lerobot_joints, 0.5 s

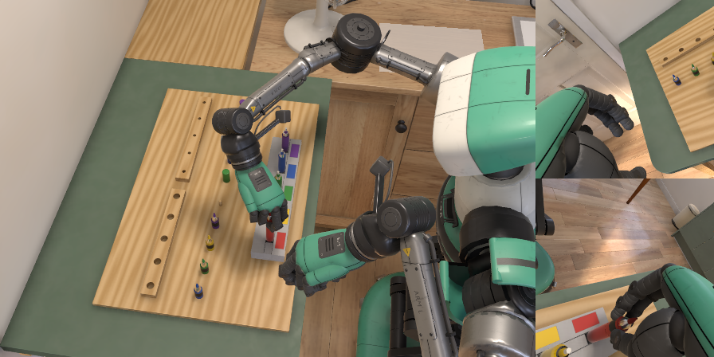R joints 119 18 -98 75 -39 81 101, 485 47 116, 0 2 -100, -66 75 2, 7, tips 14 36 124, 24 58 125, 6 59 125, -9 41 57, -21 41 52. L joints 137 77 -71 132 97 -106 62, 381 249 279, 0 -1 -100, -99 -15 1, 42, tips 15 -18 124, 23 -75 125, 6 -75 125, -10 -40 66, -21 -39 59. Torso joints 150. Base. Camera 387 698 1121, 9 -59 -80, -99 -15 0
{"right_j1.pos": 118.5, "right_j2.pos": 17.9, "right_j3.pos": -97.8, "right_j4.pos": 75.2, "right_j5.pos": -39.5, "right_j6.pos": 80.6, "right_j7.pos": 101.5, "right_grip.pos": 7, "right_thumb_x.pos": 14.2, "right_thumb_y.pos": 36.2, "right_thumb_z.pos": 123.7, "right_index_x.pos": 23.8, "right_index_y.pos": 57.9, "right_index_z.pos": 125.0, "right_middle_x.pos": 6.3, "right_middle_y.pos": 58.7, "right_middle_z.pos": 125.3, "right_ring_x.pos": -9.4, "right_ring_y.pos": 40.9, "right_ring_z.pos": 57.4, "right_little_x.pos": -21.4, "right_little_y.pos": 40.7, "right_little_z.pos": 52.3, "left_j1.pos": 137.3, "left_j2.pos": 76.7, "left_j3.pos": -71.2, "left_j4.pos": 131.8, "left_j5.pos": 97.1, "left_j6.pos": -105.7, "left_j7.pos": 62.5, "left_grip.pos": 44, "left_thumb_x.pos": 15.1, "left_thumb_y.pos": -18.1, "left_thumb_z.pos": 124.3, "left_index_x.pos": 23.4, "left_index_y.pos": -74.8, "left_index_z.pos": 125.5, "left_middle_x.pos": 6.3, "left_middle_y.pos": -75.0, "left_middle_z.pos": 125.2, "left_ring_x.pos": -10.3, "left_ring_y.pos": -40.2, "left_ring_z.pos": 66.3, "left_little_x.pos": -21.3, "left_little_y.pos": -39.5, "left_little_z.pos": 59.1, "t1.pos": 150.0, "forward.pos": 0.0, "left.pos": 0.0, "turn_left.pos": 0.0}

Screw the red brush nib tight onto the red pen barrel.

{"right_j1.pos": 133.1, "right_j2.pos": 29.2, "right_j3.pos": -111.5, "right_j4.pos": 100.2, "right_j5.pos": -48.9, "right_j6.pos": 45.5, "right_j7.pos": 151.0, "right_grip.pos": 0, "right_thumb_x.pos": 17.0, "right_thumb_y.pos": 54.3, "right_thumb_z.pos": 116.4, "right_index_x.pos": 21.7, "right_index_y.pos": 48.6, "right_index_z.pos": 121.5, "right_middle_x.pos": 5.6, "right_middle_y.pos": 48.5, "right_middle_z.pos": 120.6, "right_ring_x.pos": -10.4, "right_ring_y.pos": 41.9, "right_ring_z.pos": 56.5, "right_little_x.pos": -21.1, "right_little_y.pos": 40.8, "right_little_z.pos": 52.2, "left_j1.pos": 137.3, "left_j2.pos": 76.8, "left_j3.pos": -71.1, "left_j4.pos": 131.7, "left_j5.pos": 97.1, "left_j6.pos": -105.7, "left_j7.pos": 62.3, "left_grip.pos": 44, "left_thumb_x.pos": 15.2, "left_thumb_y.pos": -17.3, "left_thumb_z.pos": 123.9, "left_index_x.pos": 23.4, "left_index_y.pos": -74.9, "left_index_z.pos": 125.4, "left_middle_x.pos": 6.2, "left_middle_y.pos": -75.0, "left_middle_z.pos": 125.1, "left_ring_x.pos": -10.3, "left_ring_y.pos": -40.3, "left_ring_z.pos": 66.4, "left_little_x.pos": -21.0, "left_little_y.pos": -39.5, "left_little_z.pos": 59.1, "t1.pos": 149.7, "forward.pos": 0.0, "left.pos": 0.0, "turn_left.pos": 0.0}
